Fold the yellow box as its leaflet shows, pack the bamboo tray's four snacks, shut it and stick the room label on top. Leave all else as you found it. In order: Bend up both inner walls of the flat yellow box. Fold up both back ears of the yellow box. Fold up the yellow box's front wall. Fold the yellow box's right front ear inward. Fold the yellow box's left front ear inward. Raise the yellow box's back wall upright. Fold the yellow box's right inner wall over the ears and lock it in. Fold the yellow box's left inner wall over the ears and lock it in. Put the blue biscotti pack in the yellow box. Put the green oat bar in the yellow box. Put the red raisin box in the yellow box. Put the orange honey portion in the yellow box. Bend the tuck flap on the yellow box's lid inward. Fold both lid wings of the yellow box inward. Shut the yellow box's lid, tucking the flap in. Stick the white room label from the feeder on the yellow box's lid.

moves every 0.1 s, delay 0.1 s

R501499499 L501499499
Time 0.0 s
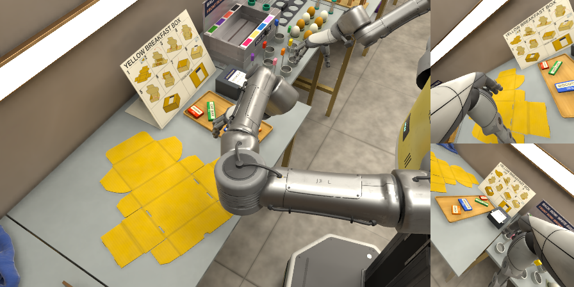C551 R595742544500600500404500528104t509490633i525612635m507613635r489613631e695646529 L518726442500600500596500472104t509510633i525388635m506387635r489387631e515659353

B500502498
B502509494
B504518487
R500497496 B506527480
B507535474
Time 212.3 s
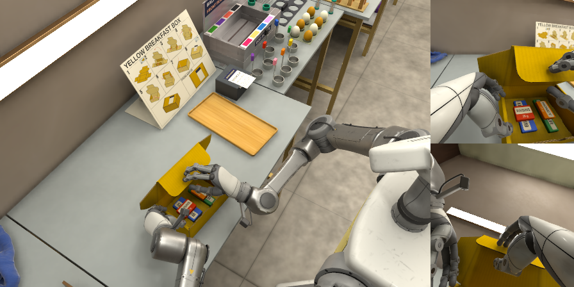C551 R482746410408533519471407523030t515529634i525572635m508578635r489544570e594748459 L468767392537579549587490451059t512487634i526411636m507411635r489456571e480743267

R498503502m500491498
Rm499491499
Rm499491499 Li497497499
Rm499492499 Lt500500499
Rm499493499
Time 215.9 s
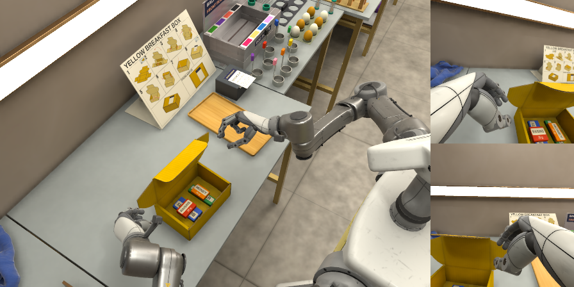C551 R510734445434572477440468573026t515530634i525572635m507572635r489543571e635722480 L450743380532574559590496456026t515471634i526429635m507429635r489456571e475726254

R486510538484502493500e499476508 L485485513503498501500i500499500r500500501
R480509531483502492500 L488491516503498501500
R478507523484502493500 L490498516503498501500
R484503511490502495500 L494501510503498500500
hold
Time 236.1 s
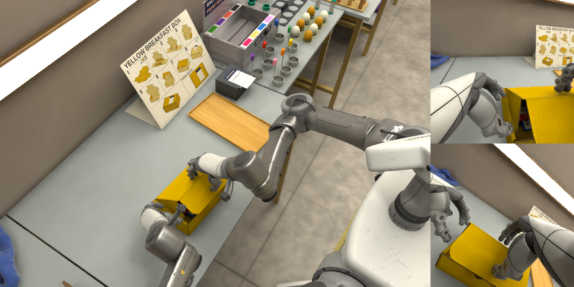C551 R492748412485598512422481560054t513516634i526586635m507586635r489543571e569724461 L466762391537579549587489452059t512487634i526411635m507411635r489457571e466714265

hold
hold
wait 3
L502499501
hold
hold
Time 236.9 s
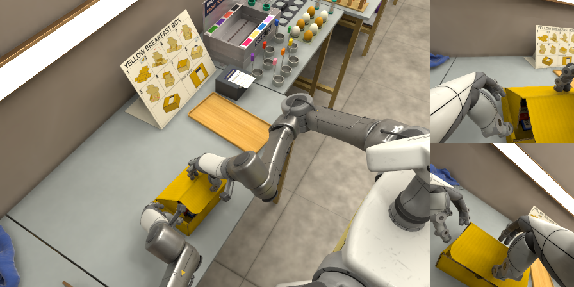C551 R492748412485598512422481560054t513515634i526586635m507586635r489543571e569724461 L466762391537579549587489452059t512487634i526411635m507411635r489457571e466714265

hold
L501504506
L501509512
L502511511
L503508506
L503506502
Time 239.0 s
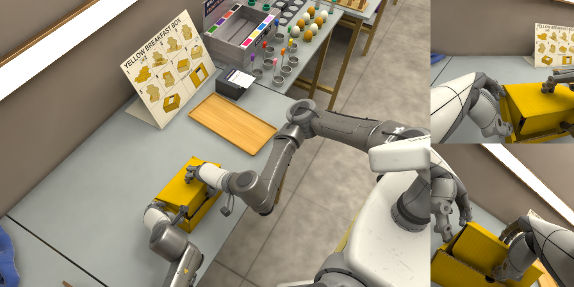C551 R488763416468591525428459556058t512513634i526587635m507588635r489544571e575731460 L467768395536579550587492451060t512487634i527411635m507411635r489457571e467721269

Rt501509500 Li495501500
Rt500507499m500495499r500500497
Rt500507499r500500497
R500501500499499499500t500506499m500496499r500500497
R500499501496497495500t500505500r500500497
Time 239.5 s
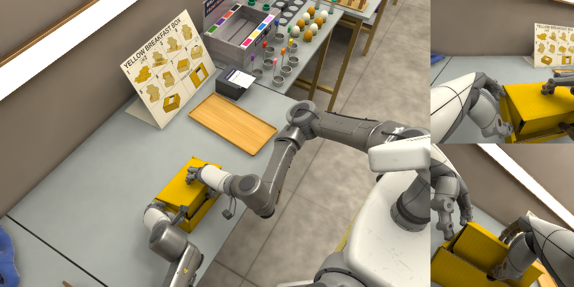C551 R488763416467591525428459555056t513515634i526586635m507587635r489544566e575731460 L467768395536579550587492451060t512487634i526411635m507411635r489457571e467721269

R499496502492496490500t500505500i500497500m500497500r500501498 Li495501500
R499497502490497486500t500504500i500498500
R500499501489499485500t500504500e496488505
R501502500488500484500
R501504500488500484500t500506499
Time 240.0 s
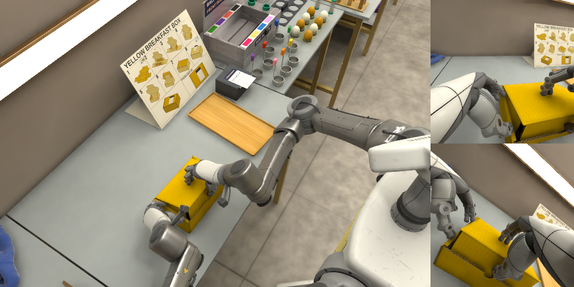C551 R489762416488599509420485558056t513514634i526585635m507588635r489545564e574726463 L467767395536579550587492451060t512487634i526411635m507411635r489457571e467721269

R501507499489499485500t500506499i500498500 Li495502500
R501508499490499487500m500496500
R500509500492500489500t500504500
R500508501494500491500t499497500i500502500m500500501r500499506 Li495502501
R500507501496500494500m500502500
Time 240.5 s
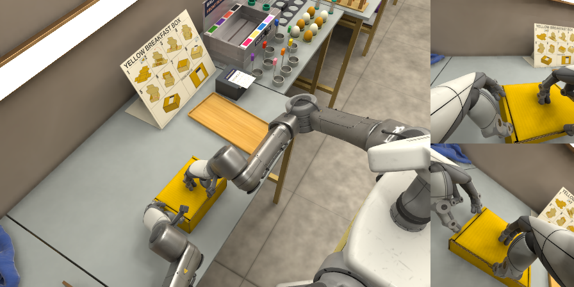C551 R490766415510599493419512557050t513519634i526585635m507585635r489544565e572725462 L467767395536579550587492451060t512487634i526411635m507411635r489457571e467721269

Rr500499506
R501500500501500501500i500502500 L500500501500500500500
R500500501501500501500 L500500501i495502500
R500500501
Li497500499
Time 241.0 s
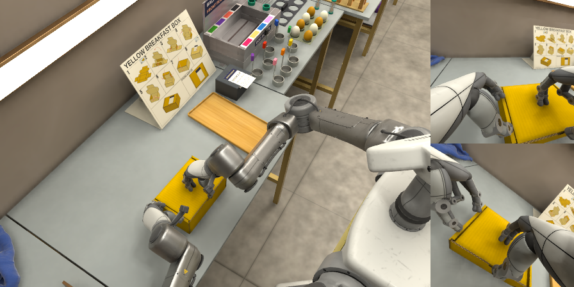C551 R489766415511599493419513557054t513516634i526585635m507586635r489543571e572725462 L466767396535578551587493450058t512487634i522413636m507411635r489457571e467722268

hold
R502501501i500502501 L502504498498500499500i499500499
R503503501499500499500 L502509497496499497500i501500500
R504505501498500498500 L502514496495498496500i501500500
R503506501i499502500 L502514497
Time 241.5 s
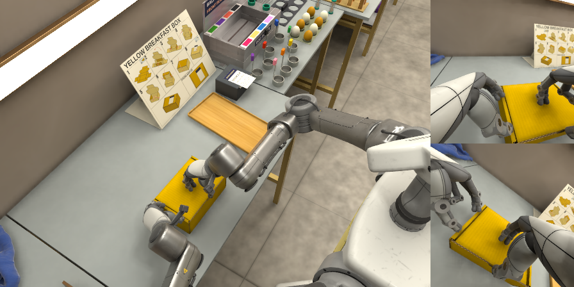C551 R490766415511599492419514557055t513516634i526587636m507586635r489543571e573725462 L467767395536579550587491451059t512487634i526411635m507411635r489457571e467721269

R502506501499501498500i499500500
hold
hold
R501501502i499499500 L502505500i495502501
R501496502i499498500 L502498499
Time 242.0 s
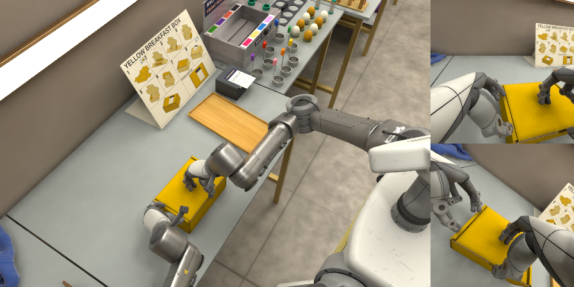C551 R490766415511599491419514557055t513516634i526588635m507586635r489543571e572726462 L467768395536579550587491452060t512487634i527410635m507411635r489457571e467721268

R501487502 L501491494
R502479500 L501487488
R503482498i501500500 L501488490i500501500
L502494495i502499500
L502498500499500500500i503499500
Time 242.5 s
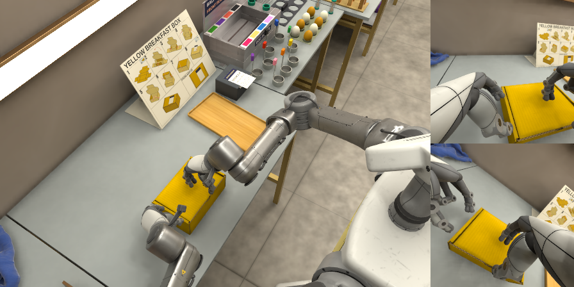C551 R490760415513599491420516557054t513516634i526586635m507587635r489543571e571723463 L467763391537579549587488452059t512487634i523413636m507411635r489457571e466716266

hold
hold
hold
R501499500
L501499499
hold
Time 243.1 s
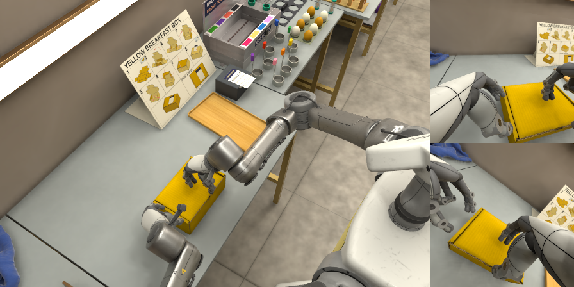C551 R490760415513599491420516557055t513516634i526586635m507587635r489543571e571723463 L467763391537579548587488452059t512487634i525412636m507411635r489457571e466716266

hold
hold
B501496501
B503485505
B507470511
B510456517
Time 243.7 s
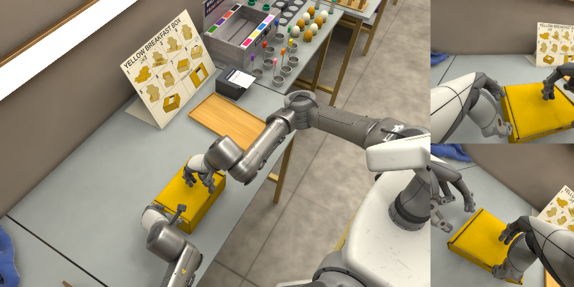C551 R490760417513599491419516557055t513516634i526586635m507587635r489543571e572723468 L467764392537579549588488453059t512487634i525412636m507411635r489457571e469716269

B513447520
B513444521
B513447520
B511455517
B508467512
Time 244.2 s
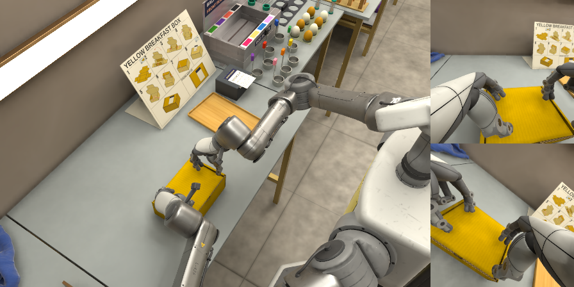C551 R496760435513599491415516551055t513516634i526586635m507587635r489543571e573723490 L475763409533580550591488460059t512487634i525412636m507411635r489457571e485716285

B504483506
hold
hold
hold
hold
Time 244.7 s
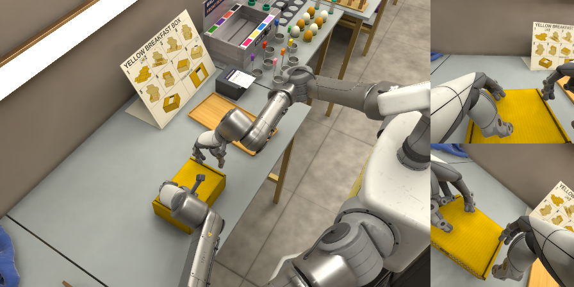C551 R497760438514599492414516549055t513516634i526586635m507587635r489543571e573723494 L476764412533579551591488461059t512487634i525412636m507411635r489457571e488716287

hold
hold
hold
hold
R511493520503500505500t500502500i500498500m500498500 L500498495501502502500t500503500i500497500m500498501
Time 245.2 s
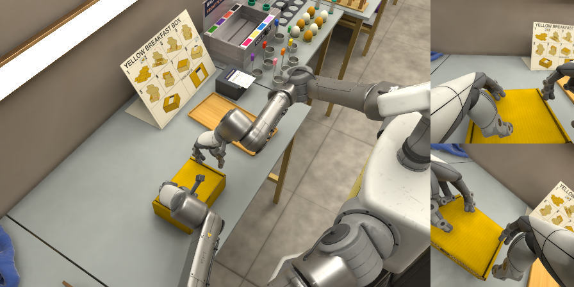C551 R497760439514599492415516549055t513516634i526586635m507587635r489543571e573723494 L476764413533579551591488461059t512487634i525412636m507411635r489457571e488716288

R521487541506501510500t501506500i500494500m500494500 L499496491502505503500t499506500i500494500m500494501
R528484551507501512500t501509500i500491500m500491500 L499495489502506504500t499509500i500491500m500491500
R528484551507500512500t501504500i500495500m500495500e549492533 L499495489502506504500t498511500i500490500m500489500
R527486550508500512500t500503500i500495500m500495500e551491530 L497496488502506504500t498511500i500489500m500489500
R526487549508501512500t500502500m500497500e554491527 L497497488502506504500t498511500i500489500m500489500
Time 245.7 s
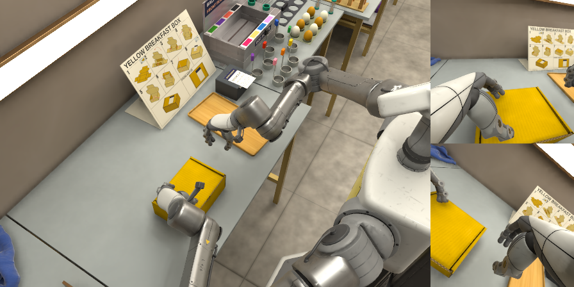C551 R507754460496600502414495550040t514522634i526579635m507579635r489543571e596720510 L475762408532580551588494453080t511497634i525401636m507401636r489457571e490711281

R525492548508501512500t500503500e556494522 L497497488502505504500t499507499
R525496548508501512500t499500500m500499500e558497517 L497496488502505504500
R525502546507501512500t500506499i499496499m500497499r500500499e558499512 L497496488502506504500
R524506545507501512500t500501500i500499500m500500501r500500501e558499508 L498496488502506504500t500501500
R523509544507501512500t500504500i500498500m500498500r499500500 L498496488502506503500
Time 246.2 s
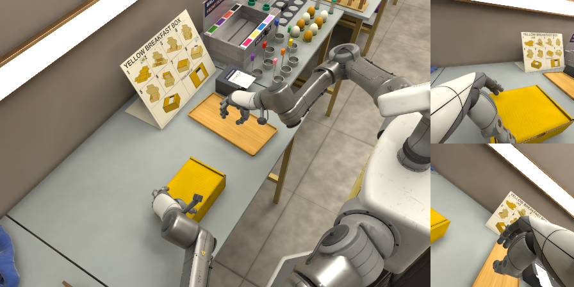C551 R519752487473595517419468549031t515527633i525574635m507575635r490543571e626718519 L473760401532580550582503443098t509506633i526392636m507392636r489457571e492706275

R523511544508501512500t500498501i500502501m500501501r500500501 L497496488502506503500
R523513545508501512500t500499500 L497497488502506504500
R522513545508501512500t500499500m500501500e549500495 L498497488502505504500
R522513544507501512500e544500493 L498497488502505504500
R523513544507500513500e540504490 L497496487502506504500
